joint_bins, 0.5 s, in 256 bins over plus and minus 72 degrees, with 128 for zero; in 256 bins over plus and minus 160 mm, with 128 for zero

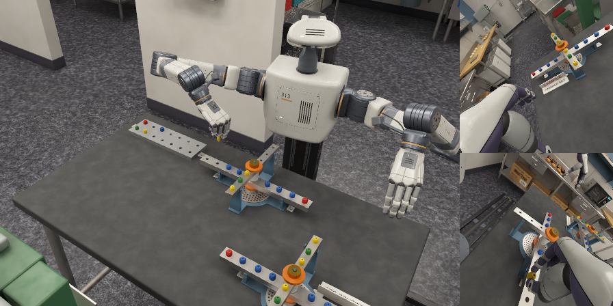R joints 116 68 -92 119 125 -70 -24, 411 -190 141, 0 2 -100, 23 97 2, 5, tips 15 31 124, 16 56 126, 7 45 64, -10 43 57, -22 41 52. L joints 96 64 -58 95 77 -95 27, 557 383 212, 0 0 -100, -100 0 0, 96, tips 15 12 123, 21 -106 124, 4 -106 125, -13 -107 122, -28 -104 102. Torso joints 545. Base. Camera 1465 308 971, -73 -32 -61, -41 91 2

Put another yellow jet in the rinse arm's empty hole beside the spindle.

131 95 126 121 121 142 151 0 128 128 128 128 128 128 128 128 128 128 128 128 128 128 128 128 128 128 128 128 128 128 255 128 128 128 128 128 128 128 128 128 128 128 128 128 128 128 128 128 128 128
